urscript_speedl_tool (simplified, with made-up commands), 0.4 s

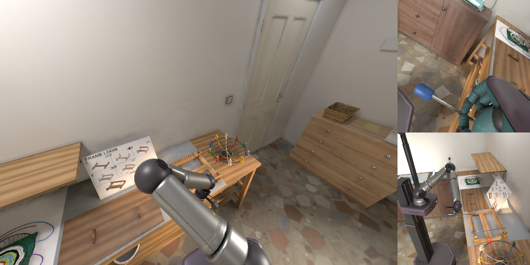R -29 804 288, 8 99 -12, -87 1 -50, 0, tips 18 39 105, 19 52 108, 7 45 63, -10 43 56, -22 42 51. Base. Camera 889, 0 60 80, 100 0 0

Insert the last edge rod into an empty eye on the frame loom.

speedl(in_tool([-0.183, 0.009, -0.014, 0.01, 0.20, 0.00]), a=5)
rq_move(255)
set_thumb([0.000, 0.000, 0.000])
set_index([0.000, 0.000, 0.000])
set_middle([0.000, 0.000, 0.000])
set_ring([0.000, 0.000, 0.000])
set_little([0.000, 0.000, 0.000])
set_base([0.000, 0.000, 0.000])
